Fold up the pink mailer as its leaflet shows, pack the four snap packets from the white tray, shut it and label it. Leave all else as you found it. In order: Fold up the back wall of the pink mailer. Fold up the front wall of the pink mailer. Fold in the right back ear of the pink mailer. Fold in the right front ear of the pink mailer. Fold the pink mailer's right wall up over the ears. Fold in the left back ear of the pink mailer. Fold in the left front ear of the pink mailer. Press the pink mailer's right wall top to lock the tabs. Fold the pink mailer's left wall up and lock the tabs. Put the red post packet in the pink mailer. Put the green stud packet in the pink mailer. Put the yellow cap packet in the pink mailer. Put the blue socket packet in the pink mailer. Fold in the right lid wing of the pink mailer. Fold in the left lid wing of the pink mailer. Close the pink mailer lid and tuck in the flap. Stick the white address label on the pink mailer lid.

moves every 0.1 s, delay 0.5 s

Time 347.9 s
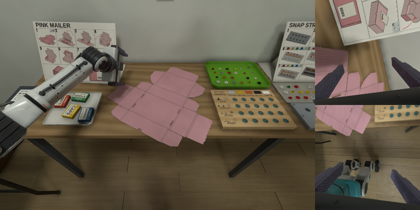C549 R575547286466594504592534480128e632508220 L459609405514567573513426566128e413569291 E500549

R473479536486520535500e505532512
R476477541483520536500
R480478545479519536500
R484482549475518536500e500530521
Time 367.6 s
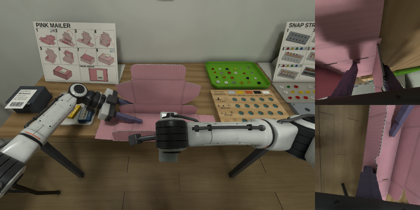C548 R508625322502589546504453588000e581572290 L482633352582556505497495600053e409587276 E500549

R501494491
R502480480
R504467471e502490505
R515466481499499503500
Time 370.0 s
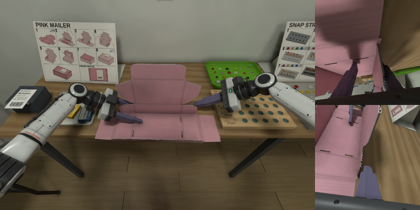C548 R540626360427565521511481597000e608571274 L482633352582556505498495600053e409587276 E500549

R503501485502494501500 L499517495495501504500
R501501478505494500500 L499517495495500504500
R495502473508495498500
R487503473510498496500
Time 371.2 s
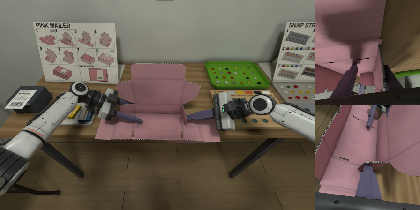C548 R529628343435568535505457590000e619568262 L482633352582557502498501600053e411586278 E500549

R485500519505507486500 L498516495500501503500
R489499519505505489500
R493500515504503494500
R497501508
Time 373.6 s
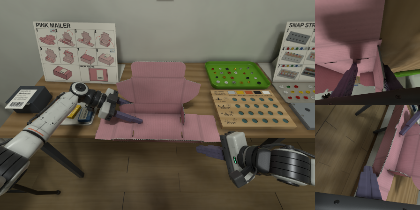C548 R538628313454574549477437574000e631557244 L482633352582557501498501600054e411586278 E500549

R472495515502476499500
R468498507502475499500
R468501499502475500500
R470504491502474500500
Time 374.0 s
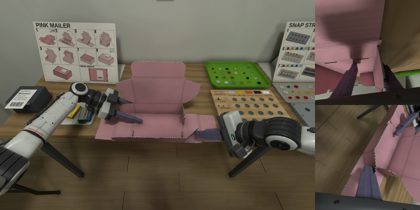C548 R535624325446575539463437569000e628555254 L482633352582557501498501600054e411586278 E500549

R474506486504474500500
R479508482506475500500
R486508484506480499500
R494505492
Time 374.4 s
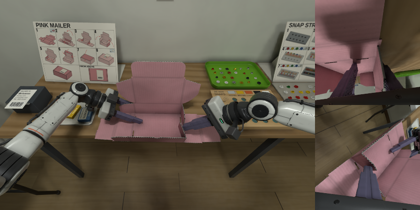C548 R522623329436575519440437549000e620558267 L482633352582557501498501600054e411586278 E500549

R504496498501498500500
R517483500
R528473500500503501500
R536473498500508501500
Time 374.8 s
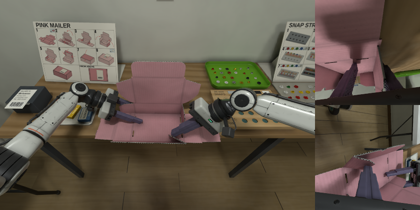C548 R513625322433575501427435519000e614562273 L482633352582557501498501600053e411585278 E500549

R538485495500517501540e531478462
R533505491501527502540
R525517489502530503540
R518517489502526503540
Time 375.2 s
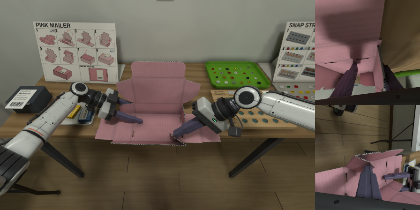C548 R519619321433574502427434518000e619559269 L482633352583556501498501600053e411585278 E500549

R515515492502522503540
R515515492501521502540
R516515492501521502540
R516514492501520502523e502510477
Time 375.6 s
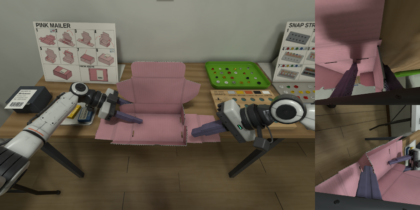C548 R534619317436572527439432541016e631551251 L482633352583556501498501600054e411586278 E500549

R516514492501520502500
R519516492501523502500
R521518491502526502500
R522523491503527502500
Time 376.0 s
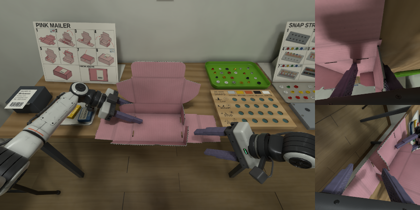C548 R541625313446569548458429556097e634550240 L482633352583556501498501600054e411586278 E500549

R522537494502520502500
R521552498501512501500
R517553500
R511543501
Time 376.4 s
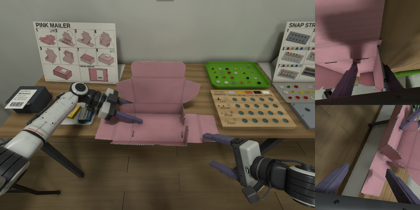C548 R549632309463567565481426565100e634556232 L482633352583556501498501600054e411585278 E500549

R506524501
hold
hold
hold
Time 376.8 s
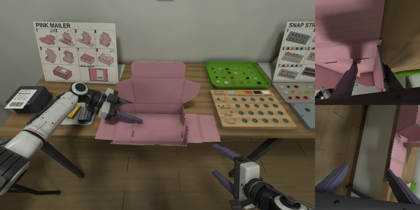C548 R557651307476564573497424565100e629569226 L482633352583556501498501600054e411586278 E500549

R500501517
R501501530
R500500524
R501495510
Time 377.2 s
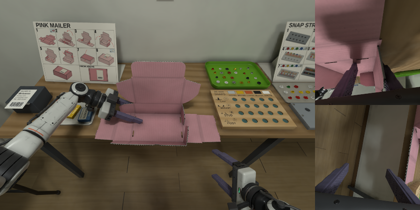C548 R559657307476564573496425566100e628571225 L482633352583556501498501600054e411586278 E500549

R502477503500502499500
R504460502500503499500
R498452502500504498500
R491452502500505497500
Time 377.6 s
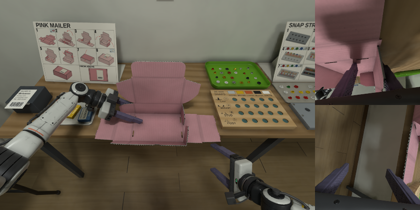C548 R559657315476565573496425566100e626573229 L482633352583556501498501600053e411585278 E500549

R482456502500505497500
R475461503500505497500
R466468503501505497500
R460476503501506497500e462551528
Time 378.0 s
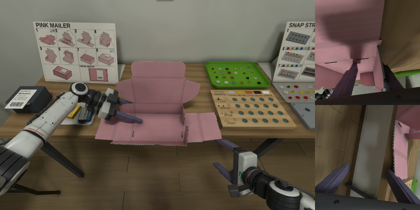C548 R560642316480565573497425566100e630566231 L482633352583556501498501600053e411586278 E500549

R457485503500507496500e448556532
R457491503500507496500
R463497502500505497500
R471501502500505497500
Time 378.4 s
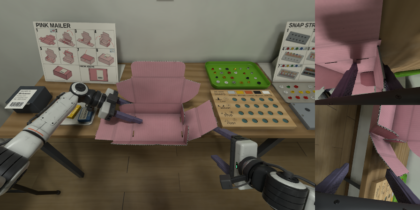C548 R549625316489565575499425566100e625574236 L482633352583556501498501600053e411586278 E500549

R481502503501514498500
R487500504502522499488
R492495508501515500500
R496490516500503500475
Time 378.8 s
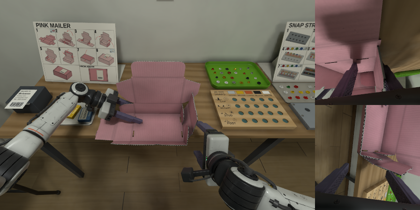C548 R532620317499565576501424565100e603595248 L482633352583556501498501600053e411586278 E500549

R499490520498494500500
R499492518495488501500
R497495514490479501500
R495499509487471500500
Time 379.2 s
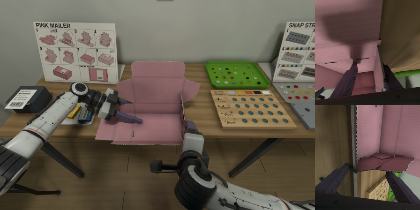C548 R526619319518564575514423562100e583603253 L482633352583556501498501600053e411586278 E500549

R494500504489472500500
R494501501492476499500
R495502500493479498500
R496504500492480498500
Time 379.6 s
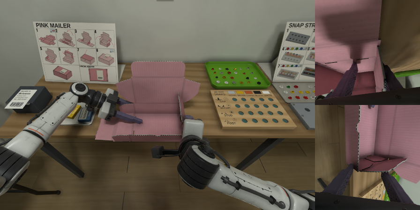C548 R525616326505570571503429570075e588599258 L482633352583556501498501600053e411586278 E500549

R494507500488479495500
R493510500483478491500
R493511501480482488500
R494511501479488486500
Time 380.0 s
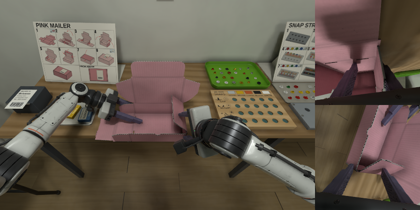C548 R523616327482579558474439575075e600591261 L482633352583556501498501600053e411586278 E500549

R496511500481493486500
R498510500485498488500e474485528
R500510501489502491500e483483522
R501510502491505493500e488485516
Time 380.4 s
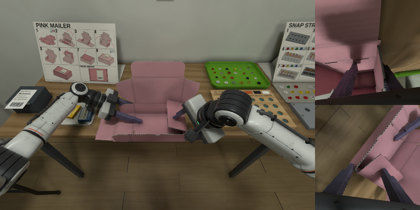C548 R521619327478592531446462575075e598584272 L482633352582557501498501600053e411586278 E500549

R502513502493507494500e491490510
R502515502496505496493e494496505
R502519500498498498500e499501500
R502520497499492499483
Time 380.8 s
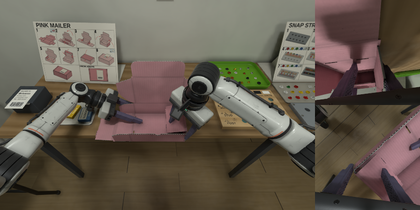C548 R520622327494600508437490577074e586577285 L482633352583556501498501600053e411585278 E500549

R503519496499494499500
R504518497500496500497
R511510493501489500500
R515500490503479499500
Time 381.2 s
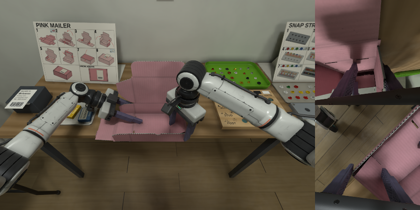C548 R520627327500600500440499580073e584574288 L482633352583556501498501600053e411586278 E500549

R511496497505478498497
R506496507508481498500
R503495513510483498500
R501495514511484498492
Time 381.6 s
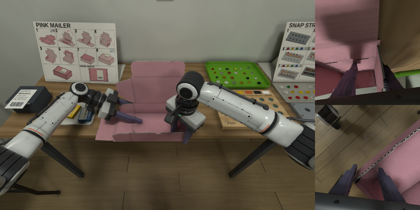C548 R523633324500600500430500571057e587575285 L482633352583556501498501600053e411585278 E500549

R501496515513485496500
R501498517515486495500
R501498517517486495500
R502498518518486494490
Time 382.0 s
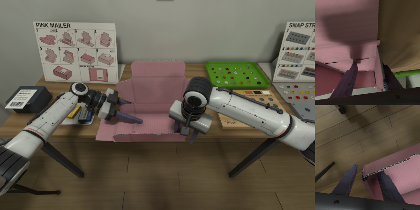C548 R526631325501599512411495546054e592573284 L482633351583556501498501600053e411586278 E500549

R502499523524486492500
R502500526528487491489
R500500516519491494500
R501502507507497498490
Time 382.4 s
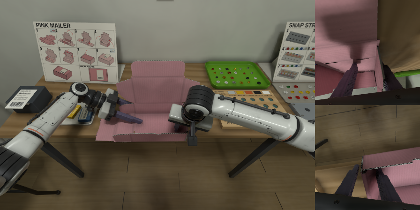C548 R526630331502594534403494523046e595571284 L482633351583556501498501600053e411586278 E500549

R501503504501500499473
R502503503500502499500
hold
hold
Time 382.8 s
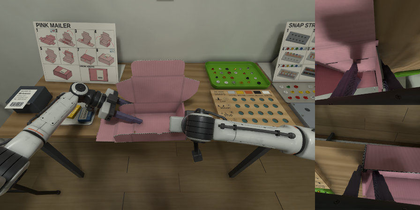C548 R526629340502577563400500503027e598572282 L482633352583556501498501600053e411586278 E500549

hold
hold
hold
hold
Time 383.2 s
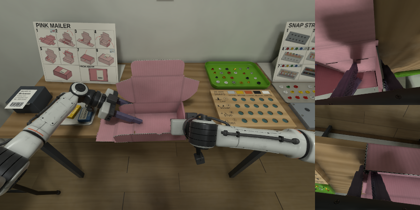C548 R526628340499576565400498501018e600572280 L482633352583556501498501600053e411586278 E500549

R500506503
R500508503
hold
R500509503
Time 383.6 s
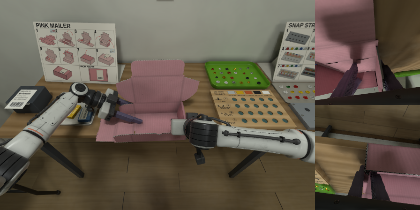C548 R526628340499576565400498501017e600572280 L482633352583556501498501600053e411586278 E500549

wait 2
R500505503499499497515
R500502503499496497511
R499502504
R499503505499500499500
R501506507
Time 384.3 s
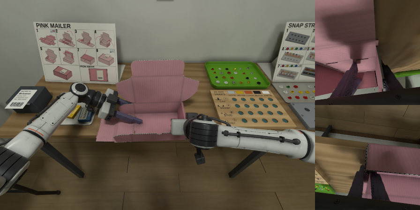C548 R526629340499576565400498501016e600572281 L482633352582557501498501600053e411586279 E500549

R502509509500501499473
R501508506
hold
hold
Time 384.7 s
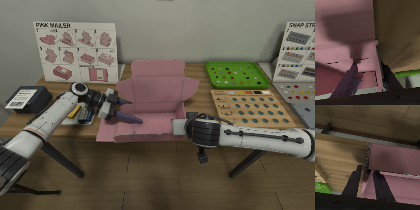C548 R526629340498576564400500496027e601571280 L482633351583556501498501600053e411586278 E500549

hold
R500505503
R501505503
hold
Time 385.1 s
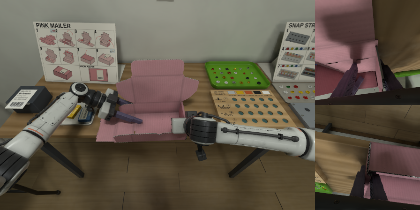C548 R527630343498576565400500497009e600571281 L482633352582557501497501600053e411586278 E500549

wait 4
L500502499504499504503
L497490502506498504500
R502505502499501500500 L481485502505498502500
L463487501502499501500
L453492499499499501500
L456493498499499502500
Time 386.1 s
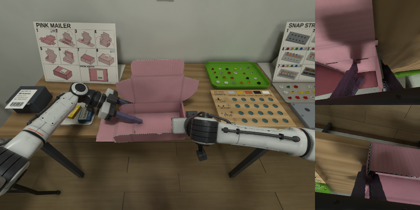C548 R527630343498576565400501496009e601571281 L482633352582557502497501600053e410586277 E500549

R502505500 L473497492504500503500
L492502485509500503485e478503475
L503504483513500504500
L509503483515500506471
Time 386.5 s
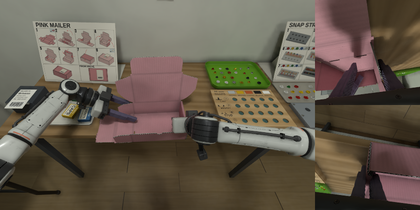C548 R527630343497576564400500496009e601571280 L471628352580559507495496600056e401584273 E500549

L516502485517500507500
L522502489518500509460
L527501495515496511473
L531498502512491513481
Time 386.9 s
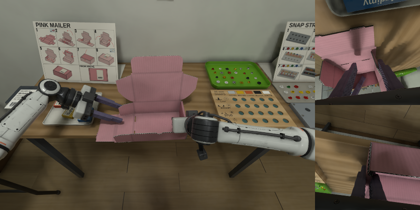C548 R527630343497576564400500496009e601571280 L462627347577562513494487599057e392584263 E500549

L531496511511488514500
L528495519510487514500
L522496523508489515500
L517499522505492515500
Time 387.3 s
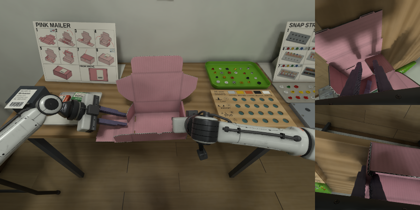C548 R527630343498576565400500496009e601571280 L469628342569566531496461592013e388586254 E500549

L512500520504495512500
L507499515504497508500
L499491501502498504500
L492480486
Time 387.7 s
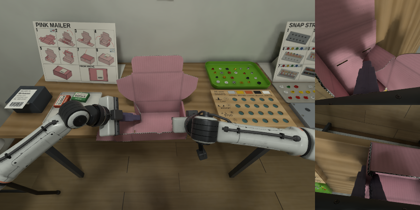C548 R527630343498576565400500497009e601571280 L482626346547572552490446584000e400592261 E500549

L485469473500501500500
L479466464500503501500
L473477456501508502500e458486476
L470491450501513502500e447479463
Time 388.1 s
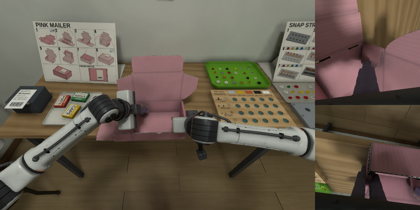C548 R527630343498576565400500497009e601571280 L487625353531575559494440580000e409593267 E500549

L469500447500515502500e443470454
L471505448500515502500e446461451
L479519453501514502500e457462453
L488533461500512502500
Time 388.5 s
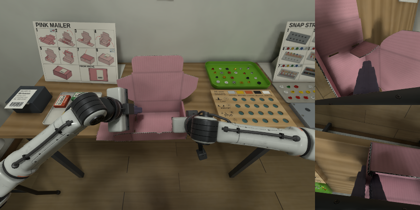C548 R527630343498576565400500497009e601571280 L479611340532574559497439579000e396590261 E500549

L496537478
L500533496500502500500
L499519511
L495505522
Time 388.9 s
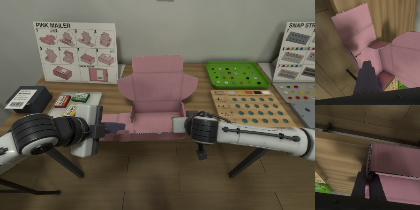C548 R527630343498576565400500497009e601571280 L466612318542574553515437576000e374575241 E500549

L495498531499503500500
L499497534499506500500
L505496532500510500500
L511497527501515500500
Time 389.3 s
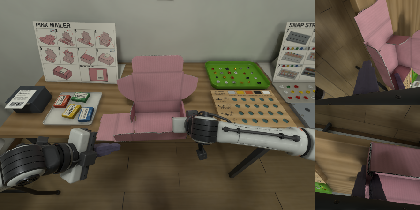C548 R527630343498576565400500497009e601571280 L464626311545574550522437574000e373575235 E500549

L518497523501520501500
L524498518502524502500
L529499511503525501500
L531500504502525500500
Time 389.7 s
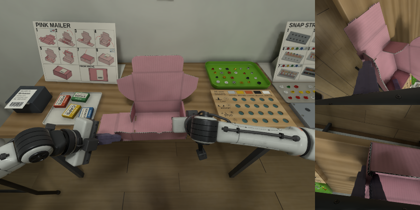C548 R527630343499576565400500498009e600571280 L463626324548575546527438573000e376576244 E500549

L531501495502525501500
L529501488504525501500
L524502483505525500500
L517501482506523500500
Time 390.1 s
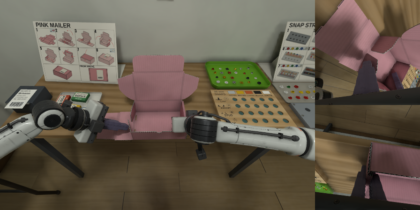C548 R527630343499576565400500498009e600571280 L472625333560575529550437560000e383578259 E500549

L508488490504514501500
R500505499499500500514 L506474500502504500500
R501503499499502500504 L517468514504495495500
R501501499 L533471525507490491500e510502508
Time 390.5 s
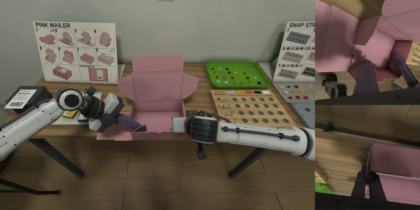C548 R527630343498576565400500497009e601571280 L485625330566574509568435534000e392580268 E500549

R501500499 L545479532509486488500
R501500499499500500495 L552486535510485486500
R500500500500500500489 L553495533509487488500
L552502529507491492500
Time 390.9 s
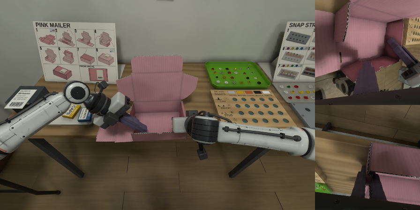C548 R527630343498576564400500496009e601571280 L490618327568574502572433518000e394579272 E500549

L544507522504495496500
L532508515
L516505508
L505502503
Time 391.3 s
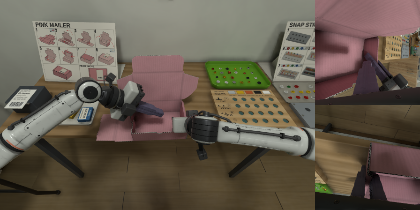C549 R527630343498577564400500497009e601571280 L510609341577559525555419521000e405585275 E500549

L500501501
hold
hold
hold
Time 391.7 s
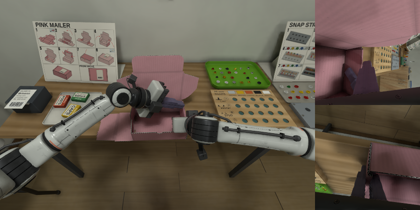C549 R527630343498577564400500497009e601571280 L527611349578553532549415520000e418588279 E500549

hold
hold
R500499499
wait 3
L500505500
L500510500
